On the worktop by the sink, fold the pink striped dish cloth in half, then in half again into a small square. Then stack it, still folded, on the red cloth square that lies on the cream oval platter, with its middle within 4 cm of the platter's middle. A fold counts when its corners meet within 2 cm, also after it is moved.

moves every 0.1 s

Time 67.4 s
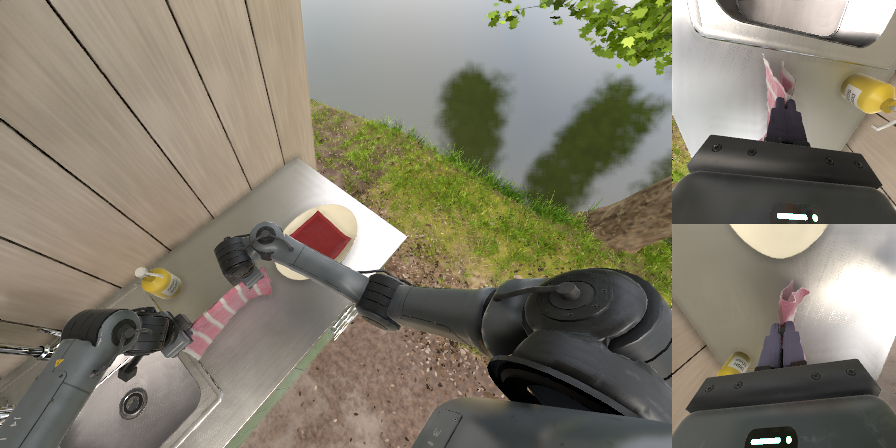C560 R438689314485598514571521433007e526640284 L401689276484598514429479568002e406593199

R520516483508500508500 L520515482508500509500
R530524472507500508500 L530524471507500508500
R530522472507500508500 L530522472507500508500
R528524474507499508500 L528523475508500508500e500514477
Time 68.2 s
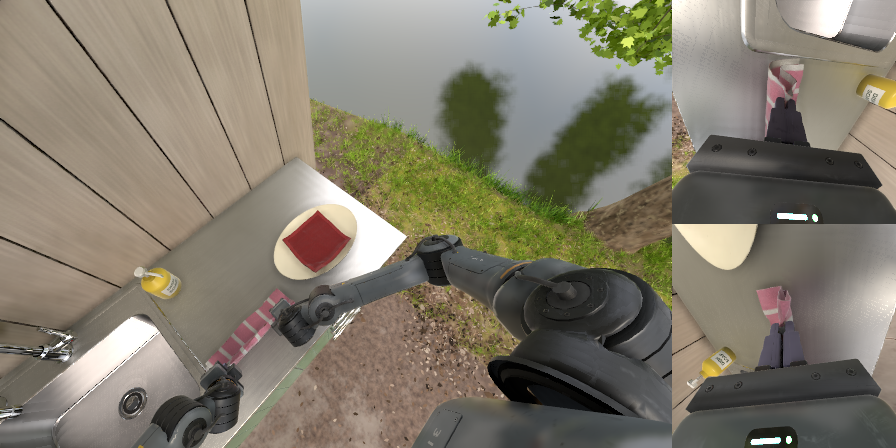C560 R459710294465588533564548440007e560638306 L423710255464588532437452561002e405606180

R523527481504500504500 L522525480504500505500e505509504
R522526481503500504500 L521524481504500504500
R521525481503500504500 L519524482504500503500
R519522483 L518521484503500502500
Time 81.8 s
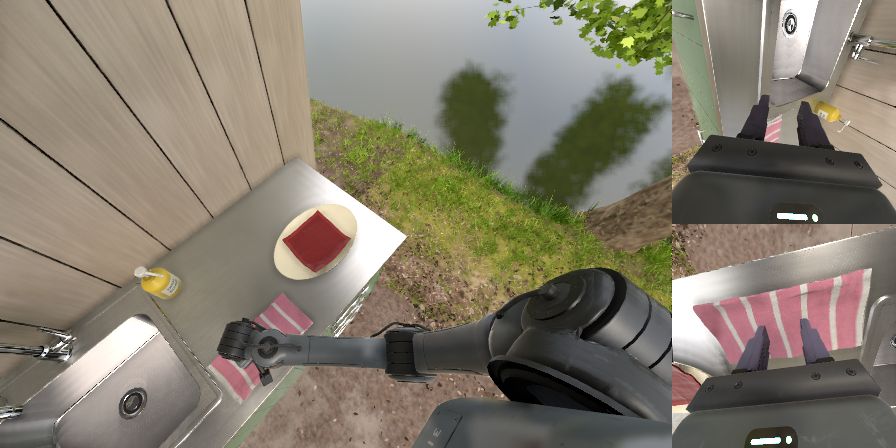C560 R448712268501600501432501427045e537649260 L406698205448571548449429549041e412595125

Re501501503
R499500500
L500500501
R497503502e495498505
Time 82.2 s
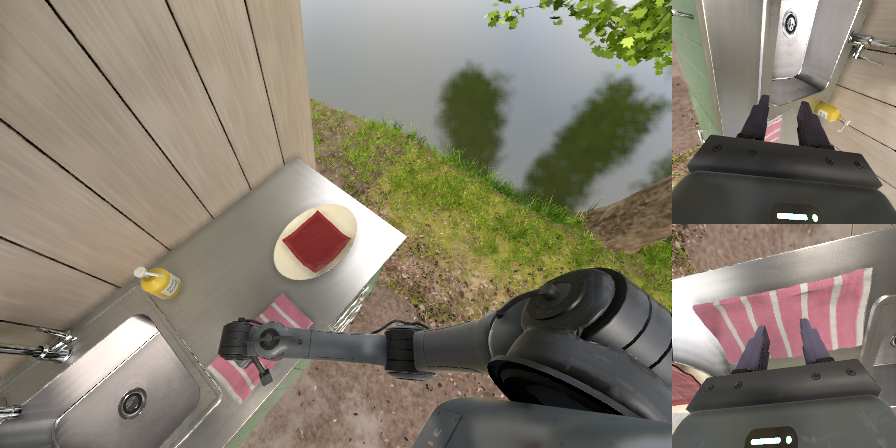C560 R448712268501600501432501427045e537649261 L406698205448571548449429549041e412595125

R491510506500501501500e488495509
R486517511500502501500e483493510
R486523511499502501500
R489525508
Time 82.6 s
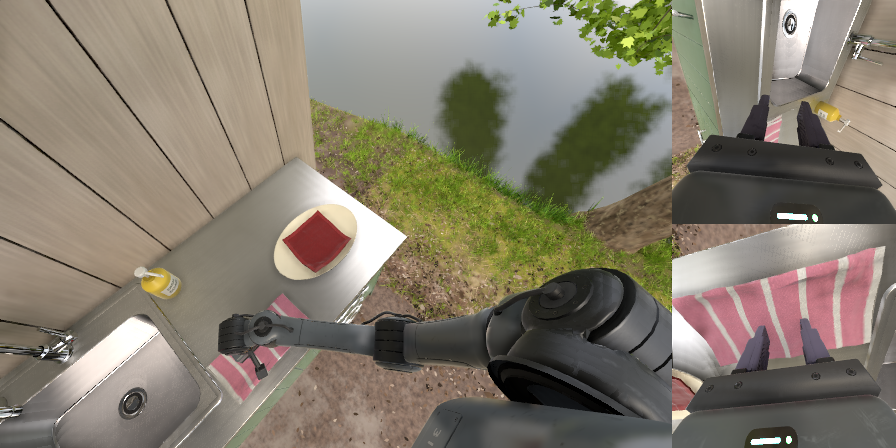C560 R443719272500600500430500428045e531647265 L406698205448571548449429549041e412595125

R495522504500501500500
R498517501
R500515500
R500511500500500500488
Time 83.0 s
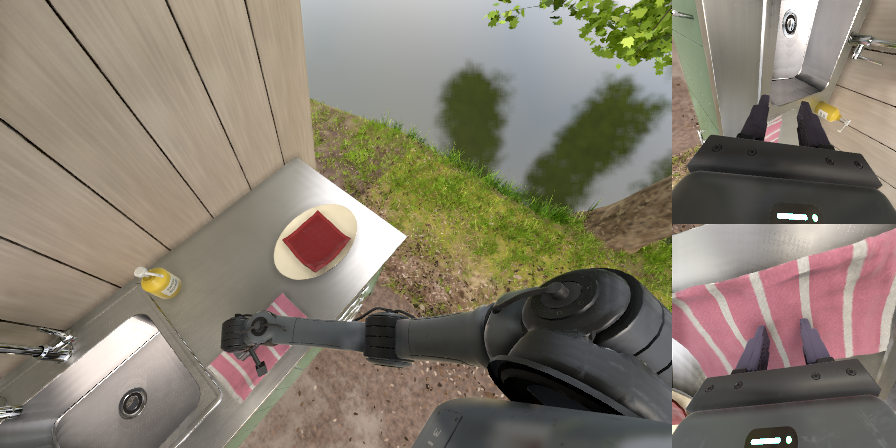C560 R441728273500600500430500429045e527645266 L406698205448571548449429549041e412595125

R499505501
R499502501500500501490
R500502501500500500490
R500502501500500500490
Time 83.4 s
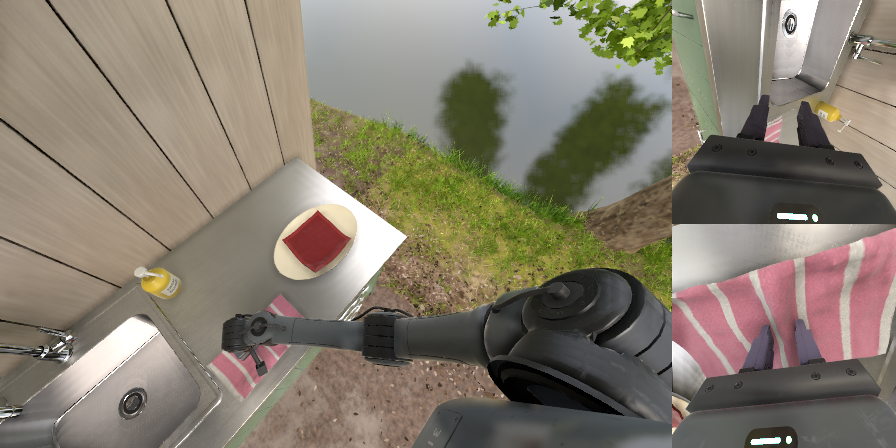C560 R441729273500600500430500429034e526644267 L406698205448571548449429549041e412595125

R500502502500500500490
R500502502500500500490
R500502502500500500490
R500502501500500500490
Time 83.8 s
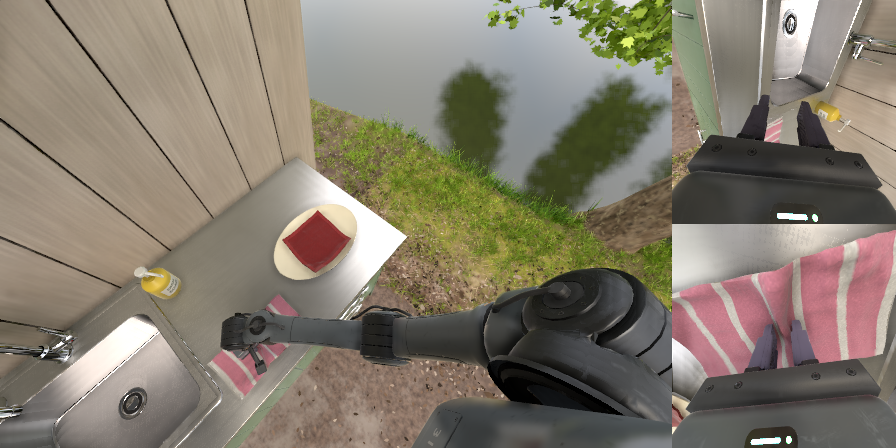C560 R440729274499600500430500429025e525644267 L406698205448571548449429549041e412595125

R501502501500500500490
R501502500500500500490
R501502500500500500493
R501502500500500500493
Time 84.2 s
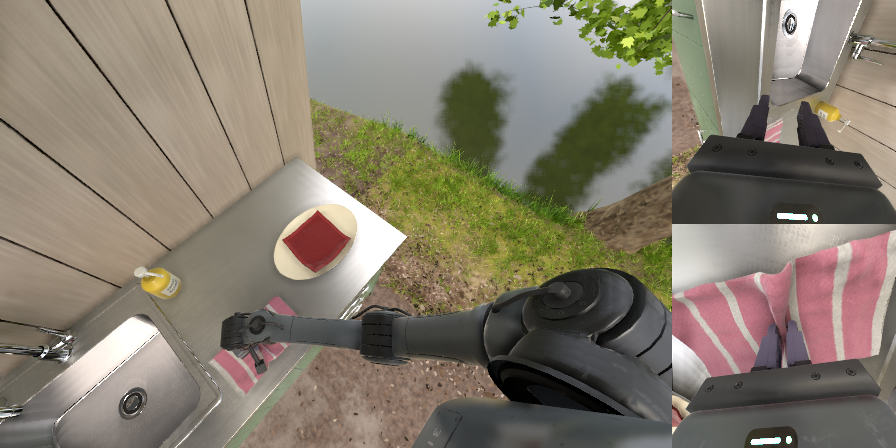C560 R440729274499600500430499429011e525644267 L406698205448571548449429549041e412595125

R501502500500500499495
hold
hold
Re501500504
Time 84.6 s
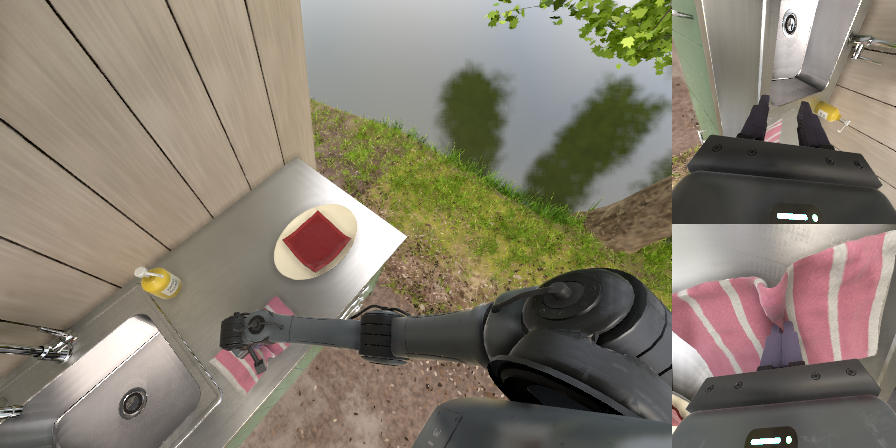C560 R440729274500600500430500428004e525643267 L406698205448571548449429549041e412595125

Re499499508
Re497496511
Re495494513
Re493493514
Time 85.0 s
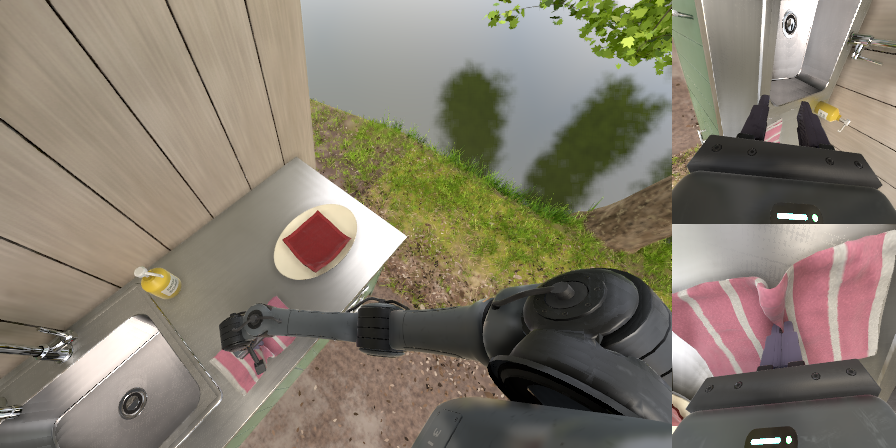C560 R440728274500600500430500428004e523642271 L406698205448571548449429549041e412595125

Re491491515
Re490490515
Re489489514
Re488488513
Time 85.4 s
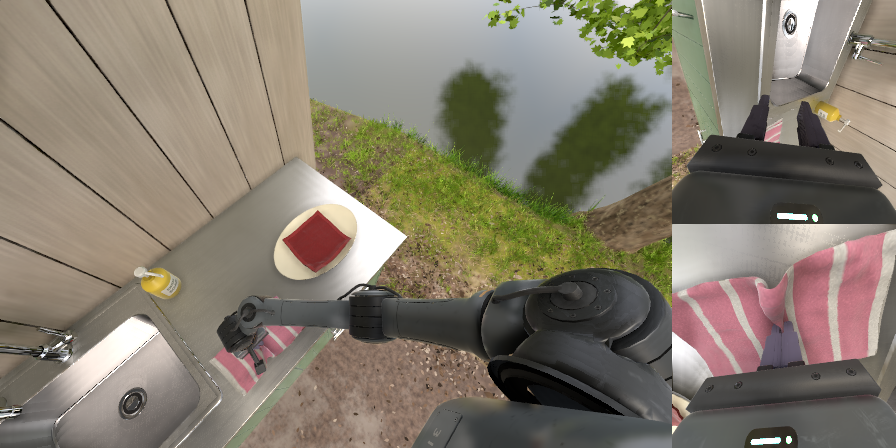C560 R440728274500600500430500428004e519638277 L406698205448571548449429549041e412595125

Re488487512
Re487486511
Re487486509
Re487486507
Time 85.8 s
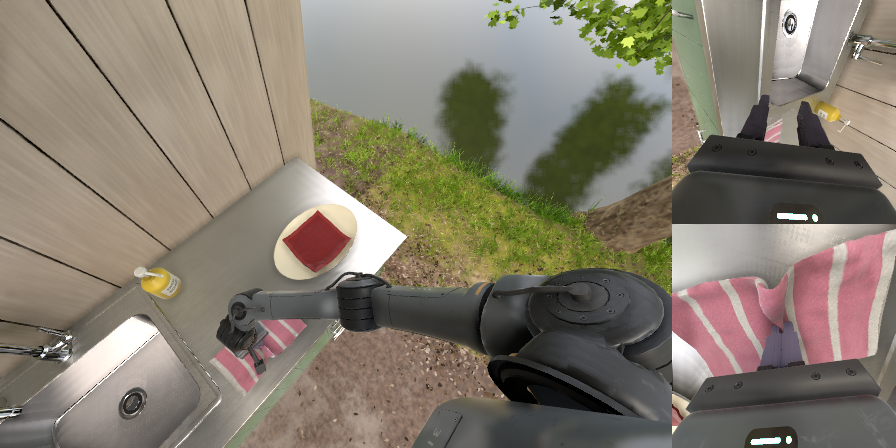C560 R440728274500600500430500428004e513632282 L406698205448571548449429549041e412595125

R502502499e487486506
R502502499500500500500e487486505
Re487486504
Re488487502
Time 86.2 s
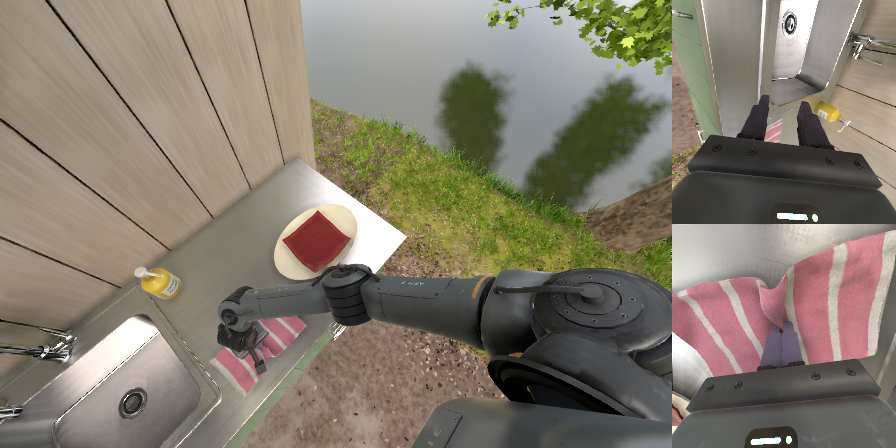C560 R440729274499600500430500428004e508626285 L406698206448571548449429549041e412595125

Re488488501
Re489488500
R501495500
R500483500
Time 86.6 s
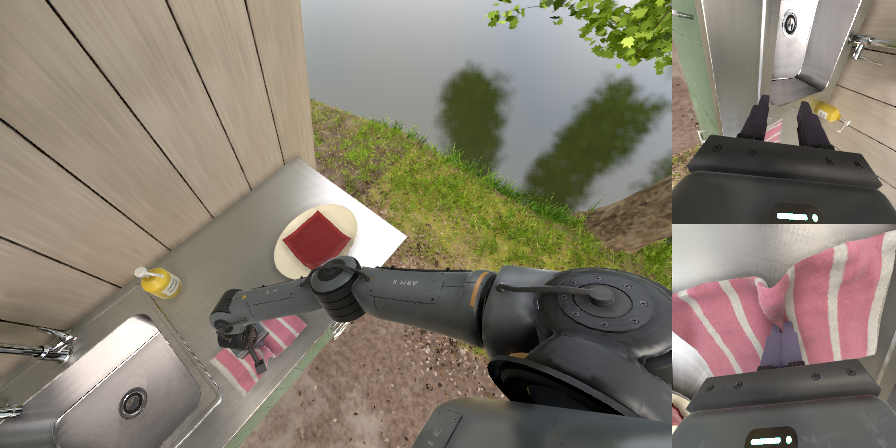C560 R440728274499600500430500428004e504622286 L406698205448571548449429549041e412595125

R497471497e500490517
R493462493499500500500
R489458488498500501500
R484457483498500502500e490483505
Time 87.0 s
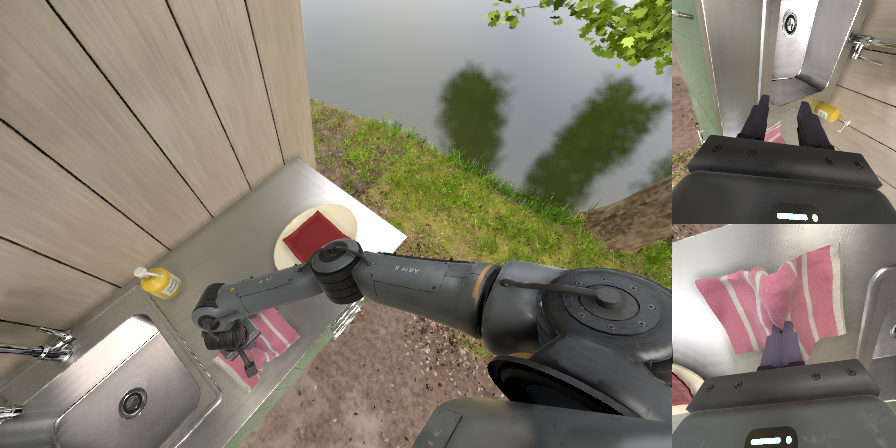C560 R438714272499600499430499429004e504617293 L406698205448571548449429549041e412595125

R480458478497500502500
R477459475497500502500
R477463475496500503500
R477467475495500505500
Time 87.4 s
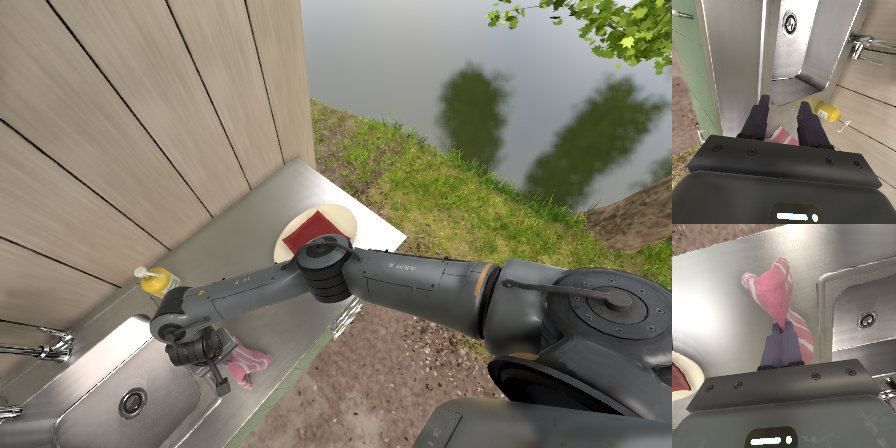C560 R427694261494600494430492429004e497610291 L406698205448571548449429549041e412595125

R491484490494500506500
R511508511493500506500
R525522527493500505500
R528522530494500505500
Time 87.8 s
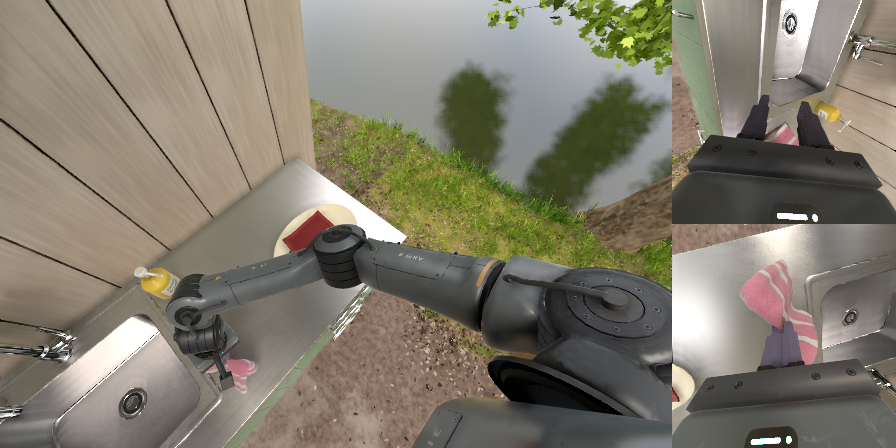C560 R429694263486598485431479430004e506614300 L406698205448571548449429549041e412595125

R527523528494500506500
R526526528494500505500
R525529527495500505500
R523529525496500505500
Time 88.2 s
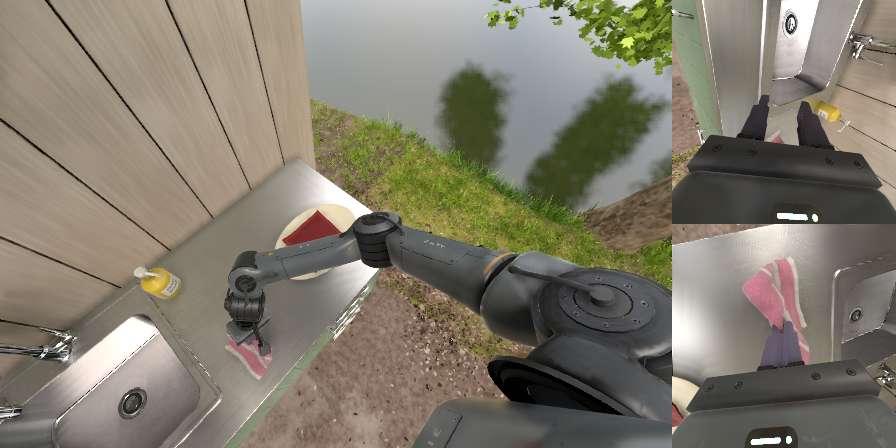C560 R441705275478595477434468432004e525622311 L406698206448571548449429549041e412595125

R523529523496500504500
R521527522496500503500
R519525521497500503500
R519524520498500503500
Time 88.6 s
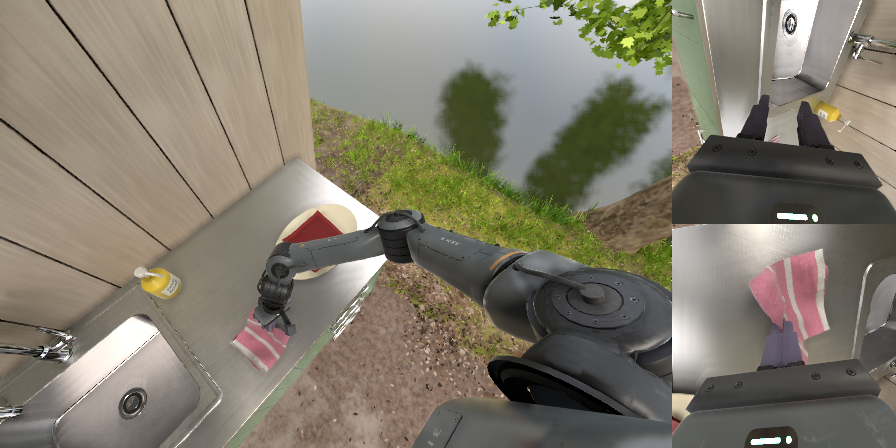C560 R449716284473592472435461434004e538626315 L406698205448571548449429549041e412595125

R518523519498500502500
R515519516
R509512510499500501500
R504505504
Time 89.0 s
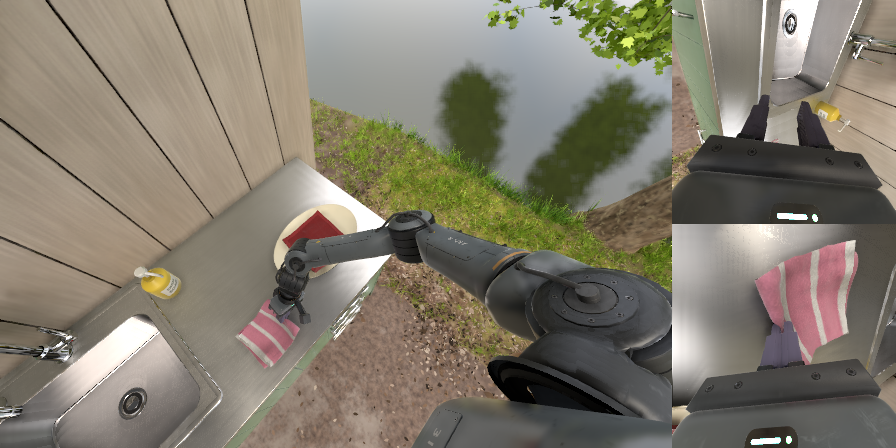C560 R457725292471591469437458435004e543628315 L406698205448571548449429549041e412595125

hold
hold
hold
R499492499503500497500
